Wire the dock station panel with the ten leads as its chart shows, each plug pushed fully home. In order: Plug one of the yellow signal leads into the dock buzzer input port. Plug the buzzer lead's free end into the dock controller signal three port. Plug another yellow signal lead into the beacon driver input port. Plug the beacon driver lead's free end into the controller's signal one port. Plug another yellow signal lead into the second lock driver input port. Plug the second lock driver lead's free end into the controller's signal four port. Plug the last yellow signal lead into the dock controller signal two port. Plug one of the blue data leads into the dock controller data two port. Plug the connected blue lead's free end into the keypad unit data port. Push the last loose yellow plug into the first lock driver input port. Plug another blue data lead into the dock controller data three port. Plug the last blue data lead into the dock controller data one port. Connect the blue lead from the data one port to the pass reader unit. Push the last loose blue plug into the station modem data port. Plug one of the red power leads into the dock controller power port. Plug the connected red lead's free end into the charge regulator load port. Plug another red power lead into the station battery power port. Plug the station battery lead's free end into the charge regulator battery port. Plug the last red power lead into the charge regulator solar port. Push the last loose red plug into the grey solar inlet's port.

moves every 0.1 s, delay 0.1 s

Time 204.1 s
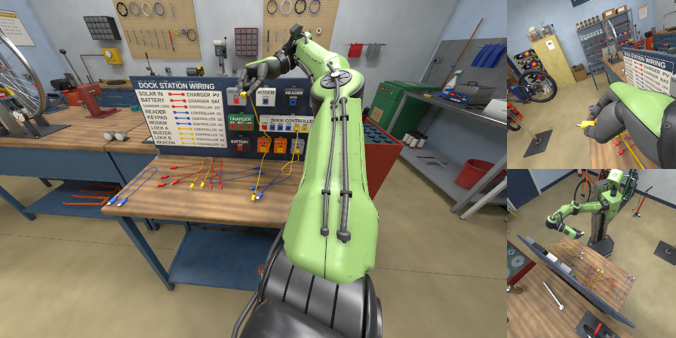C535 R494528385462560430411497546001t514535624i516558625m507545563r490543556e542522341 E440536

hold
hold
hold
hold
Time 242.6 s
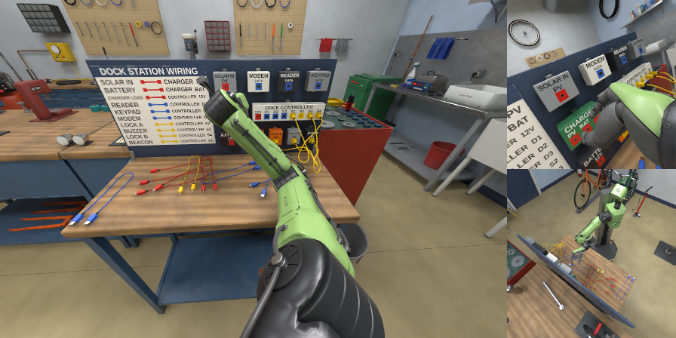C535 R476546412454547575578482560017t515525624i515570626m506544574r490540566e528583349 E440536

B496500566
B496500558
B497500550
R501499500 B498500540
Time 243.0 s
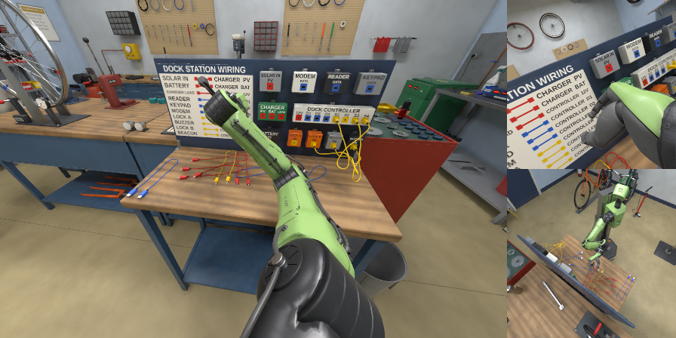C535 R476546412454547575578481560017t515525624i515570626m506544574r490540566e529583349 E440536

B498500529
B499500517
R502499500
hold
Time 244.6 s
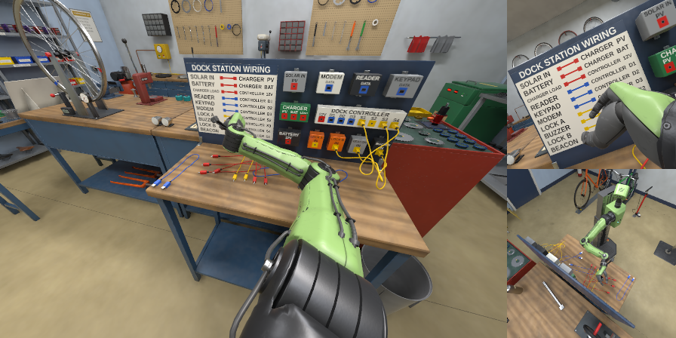C535 R468569428437538568558464573017t515525624i515570626m506544574r490540566e548578345 E440536

R493536507498480496500
R496528507498480495500
R499518507500481493500
R501514504500480492500
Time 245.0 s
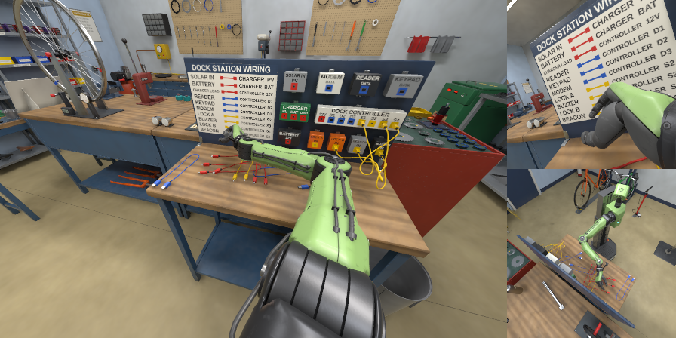C535 R465584431423543546532463587017t515525624i515570626m506544574r490540566e553572344 E440536

R504514501500480492500
R506514497499480492500
R508513494498480492500
R510511490498480491500
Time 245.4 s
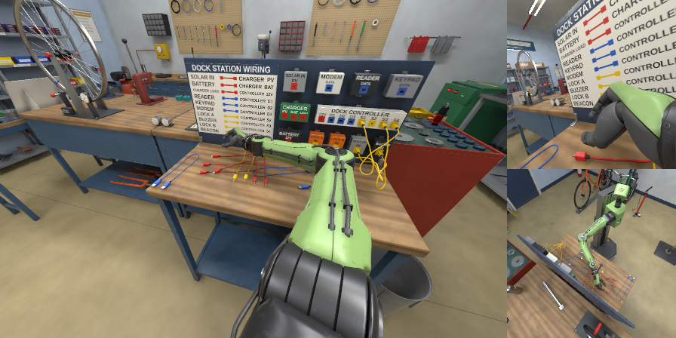C535 R466591431418553522500461592017t515525624i515570626m506544574r490540566e554565345 E440536

R512509487497479491500
R515508484496479492500
R517507482496479492500
R520505480495479491500
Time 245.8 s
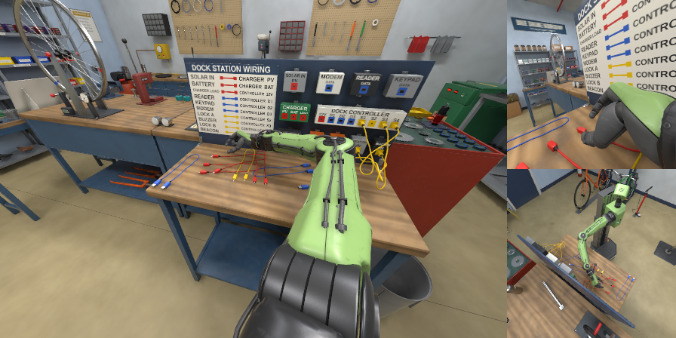C535 R472596425423563495467467588017t515525624i515570626m506544574r490540566e553558345 E440536

R522502478494480491500
R525500476494480491500
R528500474493479491500
R533501473492479490500
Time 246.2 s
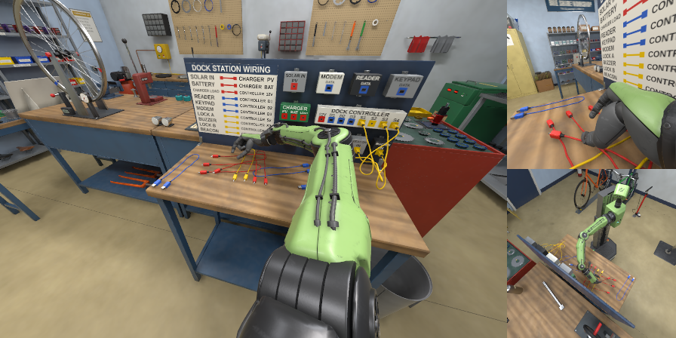C535 R482598415437571468438479576017t515525624i515570626m506544574r490540566e550553347 E440536

R536502475493481489500
R529508486496489491500
R519513497500496493500
R509510501
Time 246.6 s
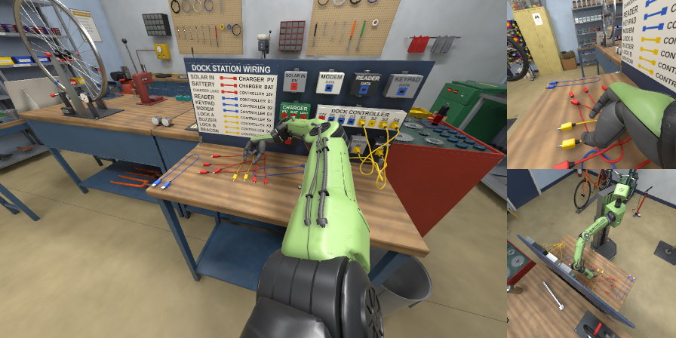C535 R497600405458575449420495559017t515525624i515570626m506544574r490540566e547551348 E440536

R502503500
R500500499500500500500
hold
R499500499
R494503491497497501500
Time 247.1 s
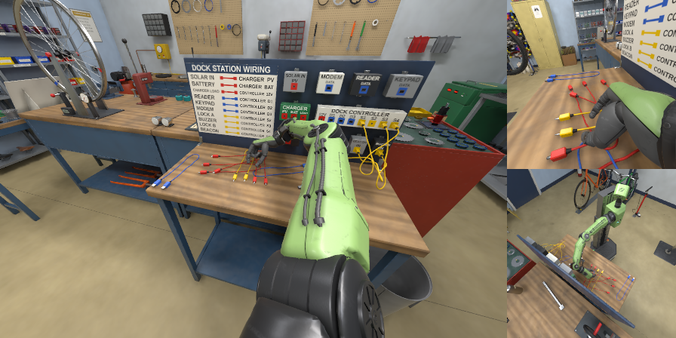C535 R500602405461577449419497559017t515525624i515570626m506544574r490540566e547551348 E440536

R488505482495494502500
R486509478494493502500
R486512478494494502500
R490513483496496501500
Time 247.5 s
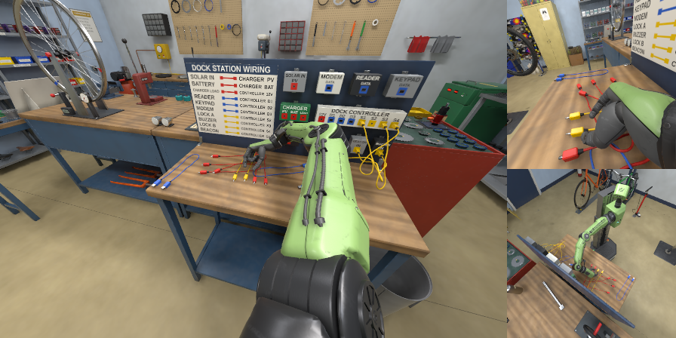C535 R495605398463572442415499553017t515525624i515570626m506544574r490540566e547551348 E440536

R494512490
R497510495
R499508498
hold
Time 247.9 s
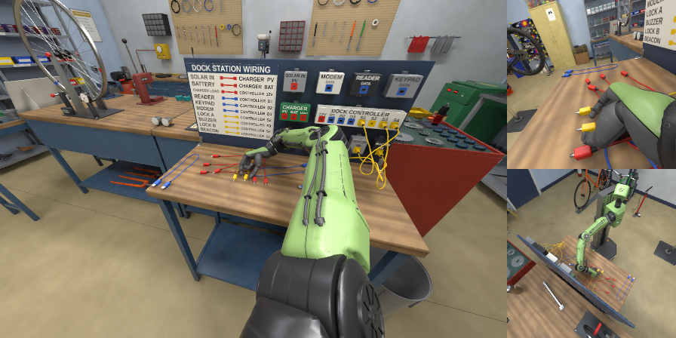C535 R492610393465570438413500550017t515525624i515570626m506544574r490540566e548553347 E440536

hold
hold
hold
hold
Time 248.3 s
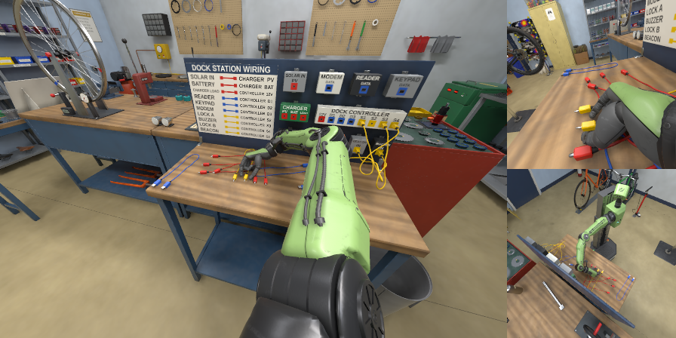C535 R492611393464570438413500550017t515525624i515570626m506544574r490540566e548553347 E440536

hold
Ri500498500
R500501501t500503500i500495499
R501501501501501500500t501511498i501488497m500500498r500501498e500502500
Rt502519495i503481494m500500497r500500497
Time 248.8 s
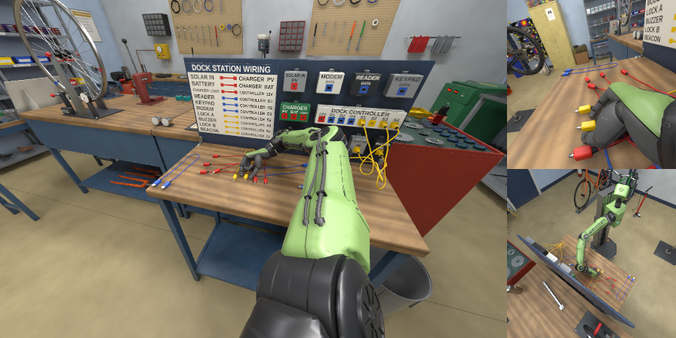C535 R492610393464570438413500550016t515525624i515568626m506544574r490540566e548553348 E440536

Rt502526490i504475490m500500497r500500497
R500501499500500500500t502518493i503483493m500500497r500500497
Rt500510497i501491497m500500497r500500497
Rt500505499i501495499m500500497r500500497
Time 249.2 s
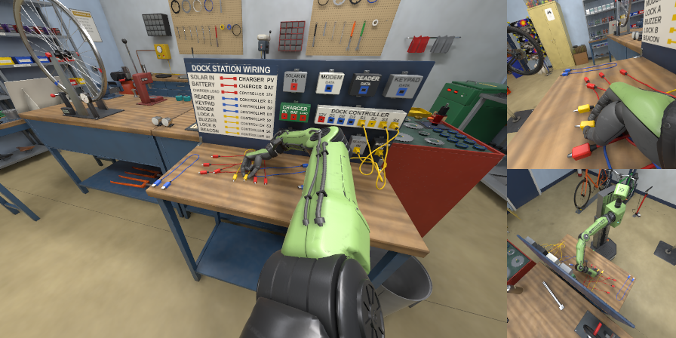C535 R493611393464571439414500551002t516535622i516558623m506544571r490540562e548554347 E440536

Rm500500497r500500497
Rt500508498i501492498m500500497r500501497
Rm500500497
Rt500509498m500500497r500501498
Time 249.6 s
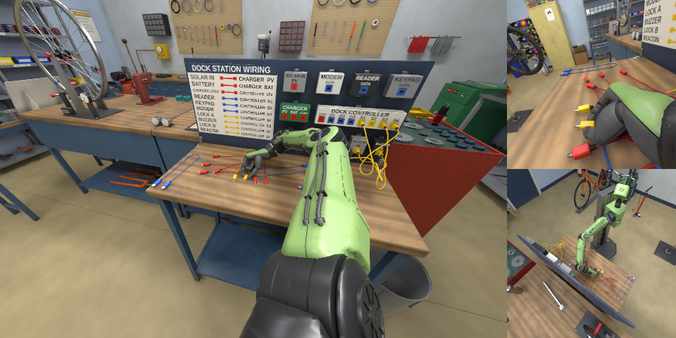C535 R493611393464570439414500551003t516534623i516559624m507544566r490541558e548554347 E440536

Rm500500497r500501498
Rt501513496i502488496m500501498r500501499
Rt501517494i503484494r500501499
hold
Rt501518494i503484494
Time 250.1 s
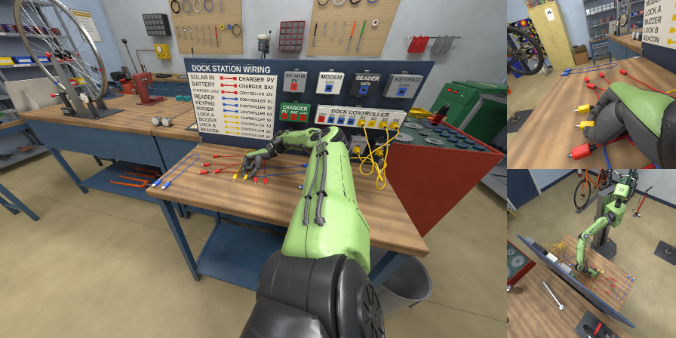C535 R493611393464570439414500551002t516534623i516558624m507545563r490543556e548554347 E440536

hold
Ri502483494
hold
Rt501518493i502481492
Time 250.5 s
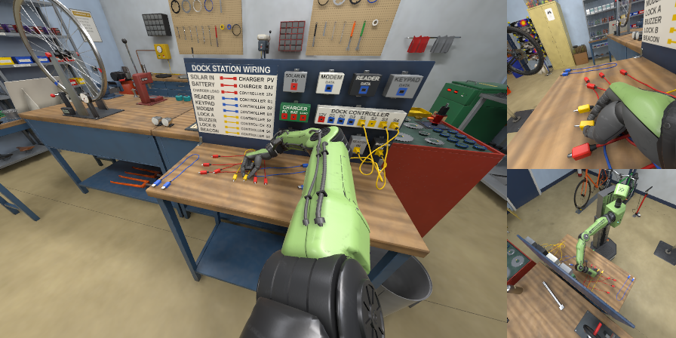C535 R493611393464570439414500551002t516535623i516559625m507545563r490543556e548554347 E440536

Rt502523490i504477489
Rt503525489i505475488
Rt504529486i506471485
Rt502522491i503477490m500500499r500501499
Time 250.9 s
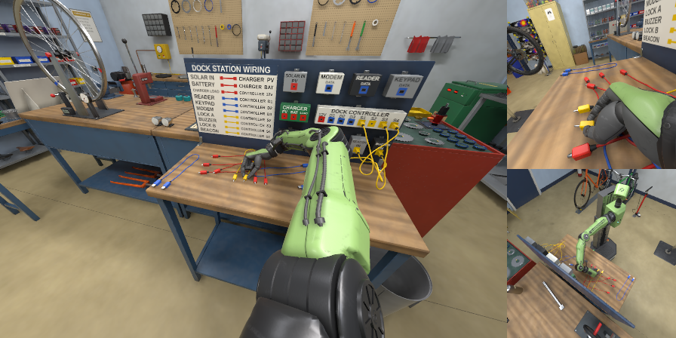C535 R493611393464570439414500551001t516535623i517558624m507545563r490543556e548554347 E440536

Rt502520492i504480491
Rt502521491i503478490
Rt501518493i497482492
Rt503520493i492483493r500500501
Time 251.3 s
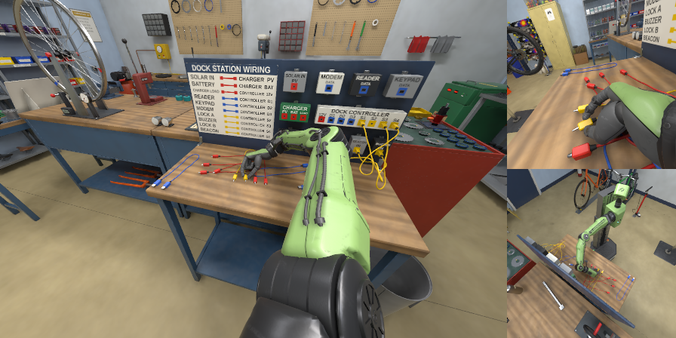C535 R493611393464570439414500551000t514536623i526557624m507545562r490544555e548554347 E440536

Rt504524490i499476489
Rt505529487i506471485m500500501
Rt504532485i506468483
Rt505535481i508464479
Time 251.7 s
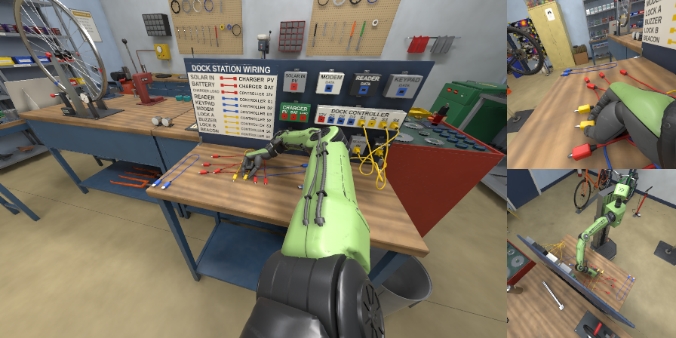C535 R493611393464570439414500550001t515536623i516558625m507545562r490544556e548554348 E440536

Rt506539477i509461475
R500498500
R500494500t506539478e500494500
R500489500t506535481i508463478e500488500
R500484499t505529487i506469484m500501499r500500499e501484500
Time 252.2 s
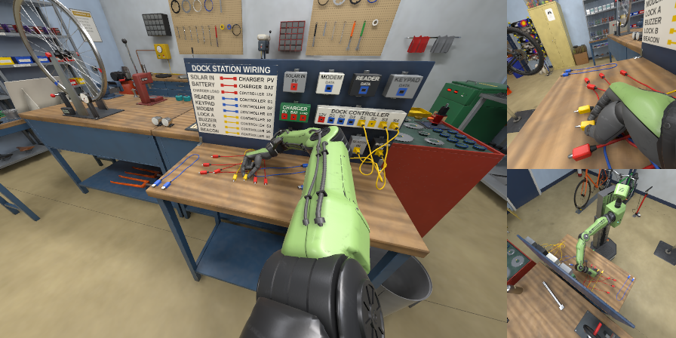C536 R493611393464570439414500550000t514537623i516559625m507545563r490544556e548553347 E440536

R500480499t504522491i505476489m500501498e500481500
R499476500t503517494i503481492e500478500
R499474500m499500500e499477500
R500472499m500499501e499477500
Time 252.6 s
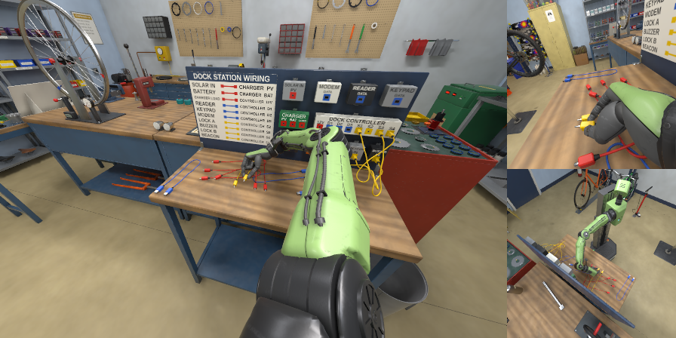C535 R493611393464570439414500551002t514535623i516558625m507546561r490544555e548553347 E440536

R500475499e500478500
R500477499e500478500
R500478499e500479500
R500476499e500478500
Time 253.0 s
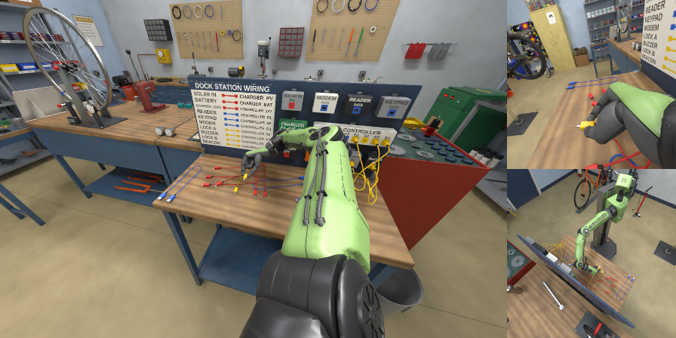C535 R493610394464570439414500550002t514535624i516558625m507545562r490544555e548553347 E440536

R500476499e500478500
R500476499e500478500
R500477499e500479500
R500478499e500479500
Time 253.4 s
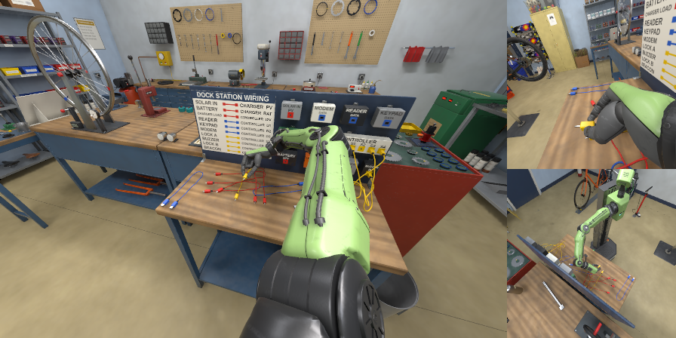C535 R493609394464570439414500550002t514535624i516558625m507545562r490544555e548553347 E440536

R500478499e500479500
R500478498e500479500
R500476499e500478500
R500477499e500479500
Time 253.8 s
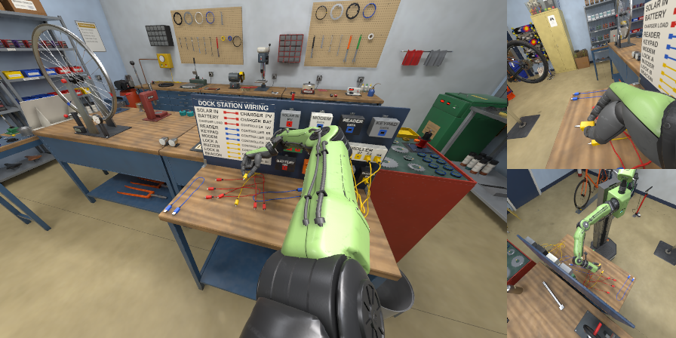C535 R493610394464570439414500550002t514535624i516558625m507545562r490544555e548553347 E440536

R500477499e500479500
R500478499e500479500
R500477499t503520493i503482493r500500501e500478500
R500477499e500478500
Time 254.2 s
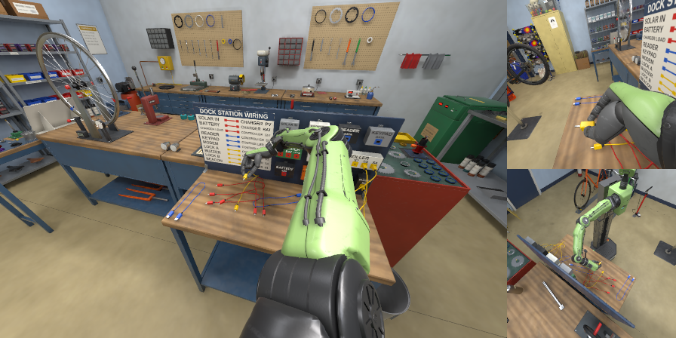C535 R493610394464570439414500550002t514535624i516558625m507545562r490544555e548553347 E440536

R500477499e500479500
R500479499e501479500
R500482499e501480500
R500486499e501484500
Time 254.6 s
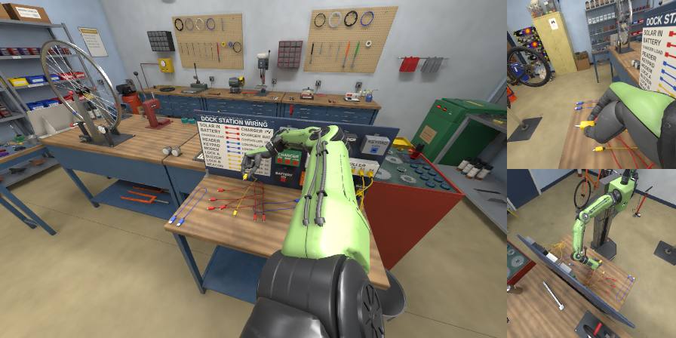C535 R493610394464570439414500550001t514536624i516559625m507545562r490544556e548553347 E440536

R500491499e501490500
R500496500
hold
hold
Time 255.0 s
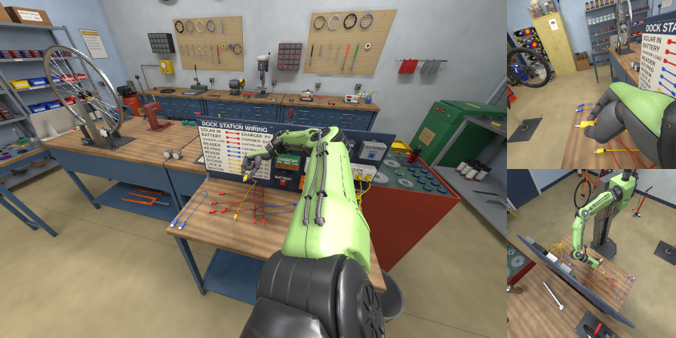C535 R493611393464571439414500551001t514536624i516559625m507545562r490544556e548554347 E440536

hold
hold
hold
hold
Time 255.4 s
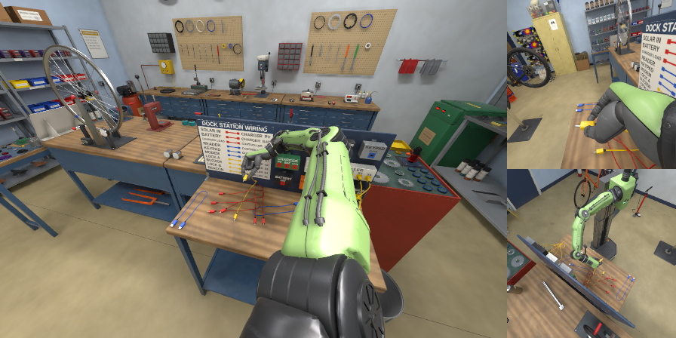C535 R493611393464570439414500551001t514536624i516559625m507545562r490544556e548554347 E440536

R498488500499499501500
R495476501498498501500
R485466499497498502500
R474462496497499504500
